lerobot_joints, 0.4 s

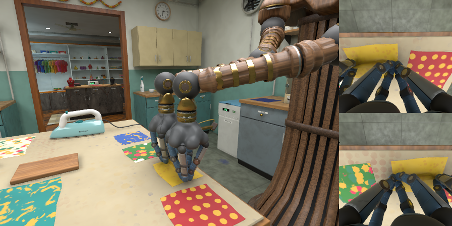R joints -36 64 80 53 -63 -82 -61, 843 -116 885, 1 0 -100, 71 71 0, 0, tips 0 -9 183, 14 -2 181, -1 10 184, -14 1 182. L joints 6 69 -86 44 72 -77 -7, 844 21 886, 0 0 -100, -70 71 0, 1, tips 0 9 183, 11 -1 182, 1 -12 184, -9 -2 183. Torso joints 454. Camera 1134 461 1211, -46 -86 -23, -88 47 -2
{"right_j1.pos": -35.7, "right_j2.pos": 64.4, "right_j3.pos": 79.6, "right_j4.pos": 52.8, "right_j5.pos": -63.4, "right_j6.pos": -81.8, "right_j7.pos": -61.4, "right_grip.pos": 0, "right_thumb_x.pos": 0.0, "right_thumb_y.pos": -9.0, "right_thumb_z.pos": 183.2, "right_index_x.pos": 13.7, "right_index_y.pos": -1.6, "right_index_z.pos": 181.4, "right_middle_x.pos": -1.5, "right_middle_y.pos": 10.0, "right_middle_z.pos": 183.7, "right_ring_x.pos": -14.5, "right_ring_y.pos": 1.5, "right_ring_z.pos": 181.9, "left_j1.pos": 5.8, "left_j2.pos": 69.0, "left_j3.pos": -85.8, "left_j4.pos": 43.7, "left_j5.pos": 72.1, "left_j6.pos": -77.4, "left_j7.pos": -6.5, "left_grip.pos": 1, "left_thumb_x.pos": 0.0, "left_thumb_y.pos": 9.1, "left_thumb_z.pos": 183.3, "left_index_x.pos": 11.3, "left_index_y.pos": -0.5, "left_index_z.pos": 182.1, "left_middle_x.pos": 1.5, "left_middle_y.pos": -11.7, "left_middle_z.pos": 183.8, "left_ring_x.pos": -9.2, "left_ring_y.pos": -1.8, "left_ring_z.pos": 183.4, "t1.pos": 453.8}

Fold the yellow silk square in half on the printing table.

{"right_j1.pos": -39.3, "right_j2.pos": 64.6, "right_j3.pos": 79.4, "right_j4.pos": 60.4, "right_j5.pos": -61.6, "right_j6.pos": -82.9, "right_j7.pos": -64.7, "right_grip.pos": 0, "right_thumb_x.pos": 0.0, "right_thumb_y.pos": 3.9, "right_thumb_z.pos": 177.0, "right_index_x.pos": 0.7, "right_index_y.pos": 0.2, "right_index_z.pos": 174.6, "right_middle_x.pos": 0.5, "right_middle_y.pos": -5.7, "right_middle_z.pos": 176.6, "right_ring_x.pos": -0.1, "right_ring_y.pos": -0.3, "right_ring_z.pos": 174.5, "left_j1.pos": 9.6, "left_j2.pos": 69.8, "left_j3.pos": -86.4, "left_j4.pos": 52.1, "left_j5.pos": 69.5, "left_j6.pos": -78.3, "left_j7.pos": -1.7, "left_grip.pos": 0, "left_thumb_x.pos": 0.0, "left_thumb_y.pos": -4.7, "left_thumb_z.pos": 176.8, "left_index_x.pos": -3.0, "left_index_y.pos": 0.4, "left_index_z.pos": 174.1, "left_middle_x.pos": 0.2, "left_middle_y.pos": 4.9, "left_middle_z.pos": 175.3, "left_ring_x.pos": 7.0, "left_ring_y.pos": -0.4, "left_ring_z.pos": 175.8, "t1.pos": 453.7}
